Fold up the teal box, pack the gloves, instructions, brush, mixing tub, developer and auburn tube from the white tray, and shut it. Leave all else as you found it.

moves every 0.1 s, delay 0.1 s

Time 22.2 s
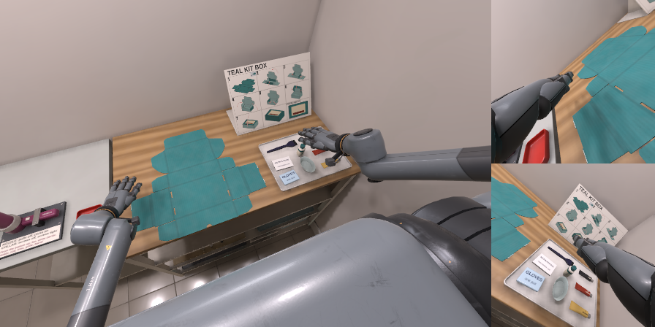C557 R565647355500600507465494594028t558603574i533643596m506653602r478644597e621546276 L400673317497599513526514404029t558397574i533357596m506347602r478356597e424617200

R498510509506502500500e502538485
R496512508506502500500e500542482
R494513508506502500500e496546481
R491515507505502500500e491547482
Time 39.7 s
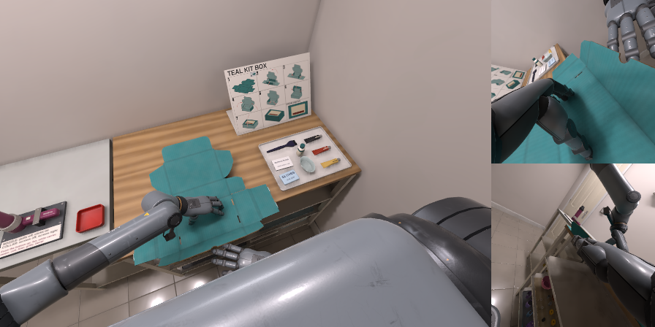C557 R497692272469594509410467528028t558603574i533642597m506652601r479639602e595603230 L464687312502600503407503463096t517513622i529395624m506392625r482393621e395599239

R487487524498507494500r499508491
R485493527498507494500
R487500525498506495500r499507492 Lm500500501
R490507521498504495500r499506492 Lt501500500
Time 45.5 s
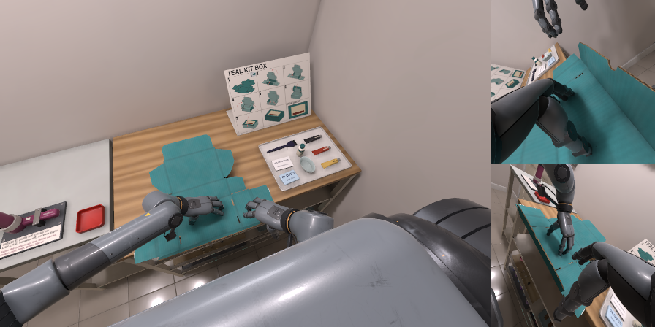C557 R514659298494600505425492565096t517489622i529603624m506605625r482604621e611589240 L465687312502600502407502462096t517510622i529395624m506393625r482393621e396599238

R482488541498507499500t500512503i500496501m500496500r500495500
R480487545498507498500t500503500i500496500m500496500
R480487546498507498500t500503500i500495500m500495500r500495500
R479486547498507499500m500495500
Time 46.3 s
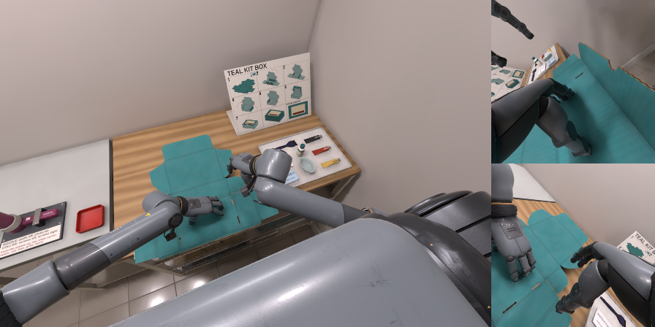C557 R498649335498600499440500580080t517499624i528594625m506596625r483595621e591609272 L465687312502600502407503462096t517510622i529395624m506393625r482393621e396599238

R470498541498507499500t500503500i500496500m500495500r500495500
R467500540498507499500i500496500m500495500
R466502539499507498500t500502500i500496500m500495500r500495500
R464504538499507498500t499502500i500496500m500495500r500496500
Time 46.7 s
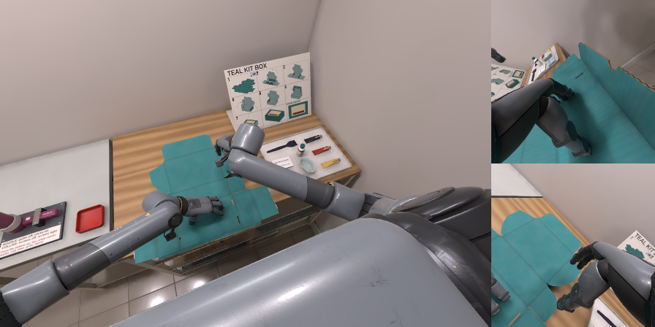C557 R485648353500600496449504586071t517502624i527589625m506590625r484589621e573612288 L465687312502600502407503462096t517510622i529395624m506393625r482393621e396599238

R464505537499507499500t499505500i500496500m500495500r500495500
R464505537499507499500t500507500i500496500m500496500r500496500
R465505537499507499500t500501500i500498500m500499500r500495500
R467507536499506499500t501510499i499493499m500496499
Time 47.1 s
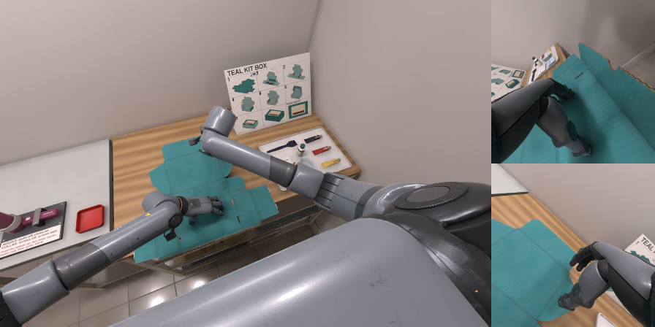C557 R470650370502600493459507591061t517507624i527585625m506584625r484584621e553609301 L465687312502600502407503462096t517510622i529395624m506393625r482393621e396599238

R471511534499505499500t500501500i500496500m500496500
R479519529500504500500t500502499m500497500e468479516 Lm500508501
R487526524501502500500t500502499i500499500e478480514
R494527519t500509499i500495500m500498500e481485508
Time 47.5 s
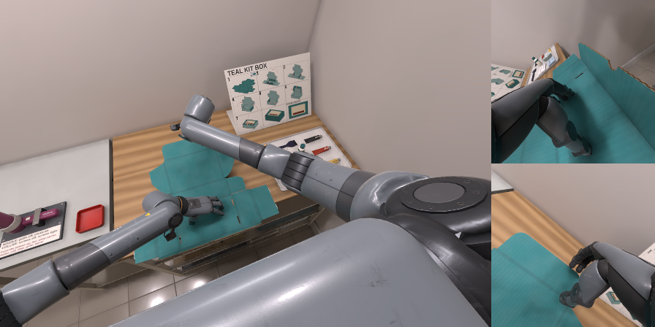C557 R457654384503599490466511594052t517511624i527580625m506580624r484581621e534600309 L465687311502600502407503462096t517510622i529395624m506393625r482393621e396599238

R497525514t500501500i500499500m500499500 Lm500508502
R500519503i500502500m500501500
R503513493m500501500
R506509485t500499500
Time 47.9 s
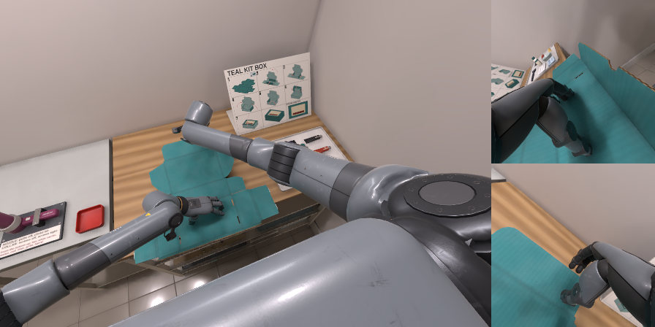C557 R455664389503599490467510594047t517515623i526578625m506579624r484581621e527596311 L465687311502600502407502462096t517510622i529395624m506393624r482393621e396599238

R508507481
R506500482501500501500
R503492485i500499500r500499500
R501485483502500501500i500496500
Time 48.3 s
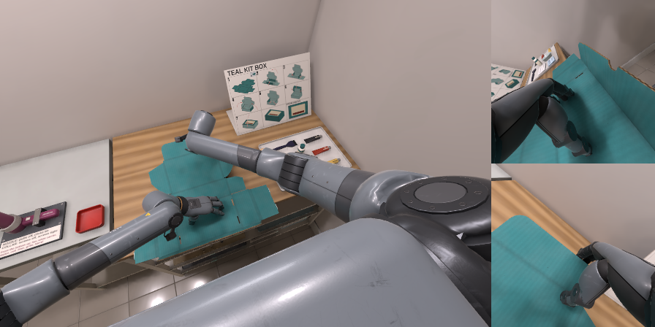C557 R457666382502600492467508594051t517514623i527583625m506580624r484581621e534602308 L465687311502600502407502462096t517510622i529395624m506393624r482393621e396599238

R500478481504500501500t500501500i500499500r500498500
R500473477505500502500t500507500i500496500m500498500r500496500
R501471475505500502500t500514499i499493500m500496500 L497507497
R501472474505499501500t501520497i499489499m500494499r500497500e518507493 Lt499498500
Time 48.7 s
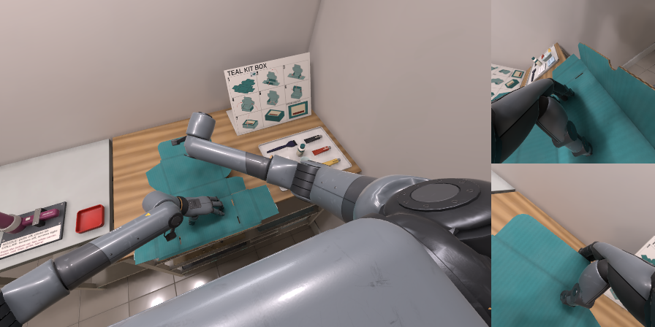C557 R458656375500600498467502595049t517515623i527582624m506580624r485579621e542606304 L465687311502600502407502462096t518510622i529395624m506393624r482393621e396599238

R500474473505499501500t501514497m500496499e516506493
R500475471504500501500t500490501i500500501m500501500r500501500e513507492
R501476470502500501500t499486502i500502501m500500501r500499500
R502478469t499488502i500502501m500500501 Lm500507503
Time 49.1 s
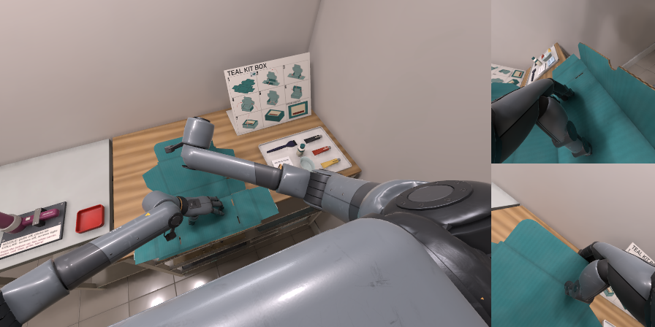C557 R458644363497600506467494594028t518530621i526573624m506575624r485576621e549609301 L465687311502600502407502462096t517509622i529395624m506393624r482393621e396599238

R502480469t500498501m500498500r500497500
R503482469499500499500t500503500i500498500m500500499r500494500
R503483468497500498500t501511498i500494499m500498499 Lm500507502
R503485467496500498500t501518496i499489498m500496499r500497500
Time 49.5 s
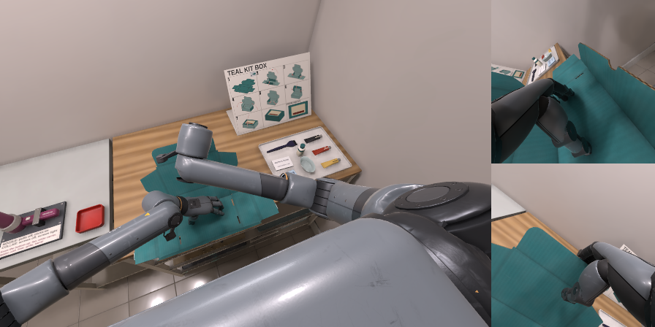C557 R459634349497600506467493594039t517520624i526576625m506575624r485573621e552612297 L465687312502600502407503462096t517509622i529395624m506393625r482393621e396599238

R503488467496500498500t501519495i499489497m500494499r500497499 Lm500507501
R503491468496500498500t501518495i499489497m500494499r500496499e499503493
R502493472496499499500t501510497i499493498 Lt500499500
R501496479i500495499r500498500
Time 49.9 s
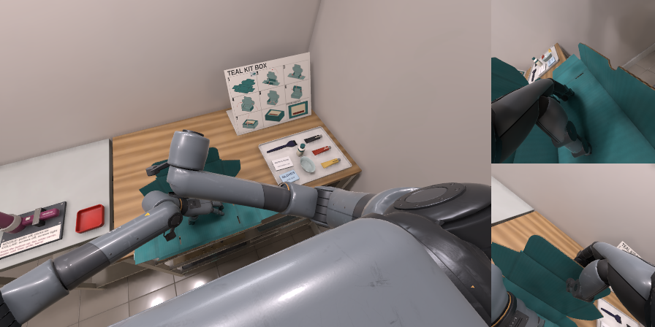C557 R461629334499600501467499595010t518540619i525564622m506569623r485569620e551614293 L465687311502600502407503462096t517509622i529395624m506393625r482393621e396599238

R500498488t500500501i500498500r500498500
R499500496502500500500t501504499i500496500m500499500r500498500
R498502502503500501500i500496499r500498500
R498502504t501510496i499490497m500493499r500498500 Lt501499500
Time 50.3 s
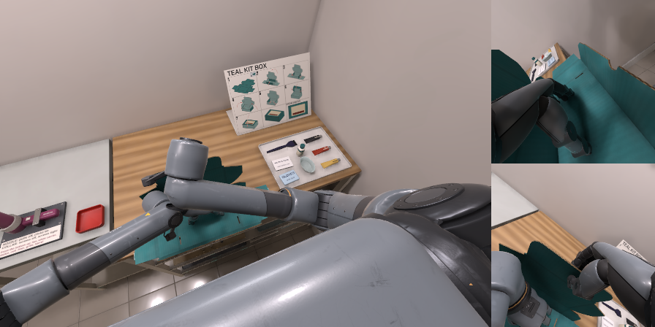C557 R461628328500600500467500594003t518544618i525562622m506567623r486566620e551615291 L465687311502600502407503462096t517509622i529395624m506393625r482393621e396599238

Ri499490497m500492499r500498500
Ri499489497r500498500 Lm500506501
Rt501510497i499488497m500496500r500498500
Rt501511496r500498500 Lt501500501
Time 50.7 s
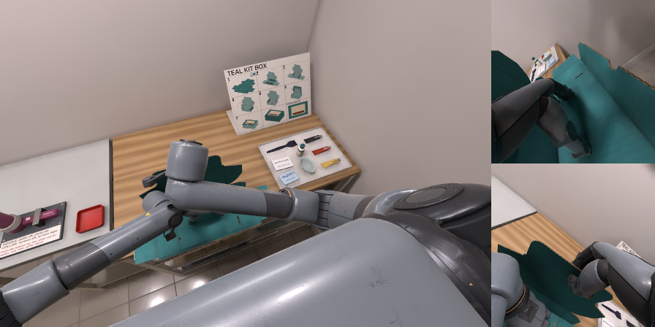C557 R461628329499600502467498594000t518546618i525560623m506561622r486563620e552615291 L465687311502600502407502463096t517508621i529395624m506393624r482393621e396599238

Rt502512495i499488496m500496499r500498500
Rt502513494i499486495m500495498r500498500
Rm500494498r500498500
hold
Rt502514494r500498500
hold
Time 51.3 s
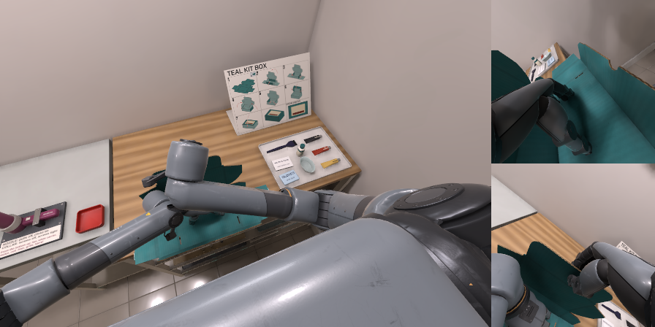C557 R461628329498600502467498594000t518546619i525560623m506560623r486560621e551615291 L465687312501600502407502463096t517508622i529395624m506393624r482393621e396599239

hold
Lm500505502
Rt502515493i499486495r500497499
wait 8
Lm500505502
hold
hold
hold
hold
R501503495501500500500
R502504490502500500500 L497506497t501498500i500501500m500507501r500502500
